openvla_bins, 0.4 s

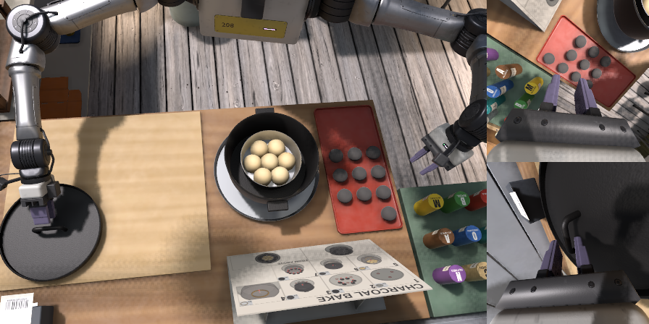R -527 145 984, 4 96 29, -11 -29 95, 24. L 446 3 925, -40 52 75, -52 -81 28, 28. Base. Camera 1075, 6 -37 -93

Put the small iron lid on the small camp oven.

129 149 134 128 128 128 66 128 128 128 128 128 128 76 128 128 128
